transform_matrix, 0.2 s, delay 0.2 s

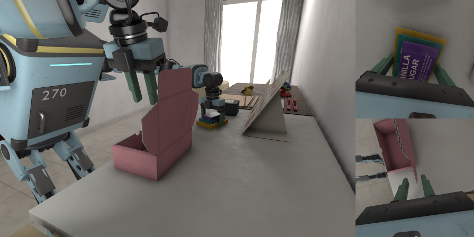R 604 -155 246, -2 31 -95, 100 0 -2, 33. L 593 420 19, 1 7 -100, 94 -34 -1, 99. Base. Camera 865 -516 331, -43 86 -30, 90 44 0
right matrix: 0.012 1.000 -0.020 0.604 0.951 -0.005 0.309 -0.155 0.309 -0.023 -0.951 0.246; gripper: 0.033
left matrix: 0.341 0.940 0.010 0.593 0.938 -0.341 0.068 0.420 0.068 -0.014 -0.998 0.019; gripper: 0.099
base: 0.000 0.000 0.000

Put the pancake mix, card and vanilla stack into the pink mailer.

right matrix: 0.012 1.000 -0.020 0.603 0.951 -0.005 0.309 -0.155 0.309 -0.022 -0.951 0.246
left matrix: 0.529 0.848 0.029 0.573 0.845 -0.530 0.066 0.384 0.071 -0.010 -0.997 0.068; gripper: 0.096
